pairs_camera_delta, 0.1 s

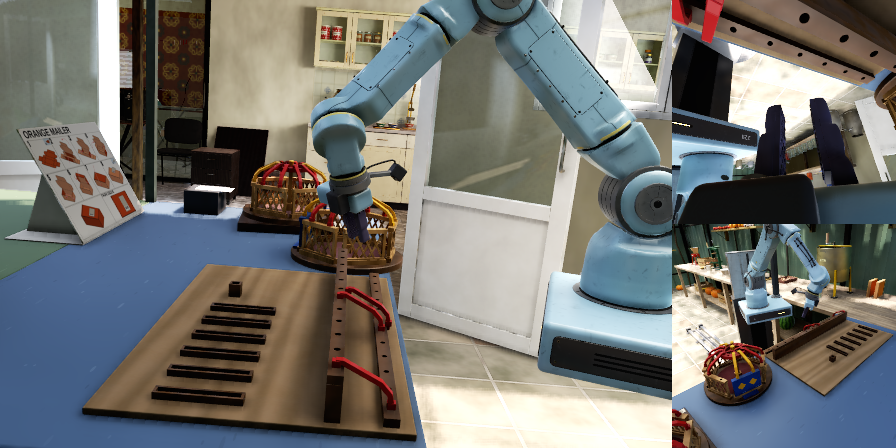R 44 17 1028, 21 88 42, -61 -22 76, 20. Base. Camera 393, 7 -97 -21

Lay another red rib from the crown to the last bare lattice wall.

position x=-1 y=+20 z=-61 rotation rx=-0.6 ry=+6.8 rz=+1.3 | base forward=+0 left=+0 turn_left=+0.0
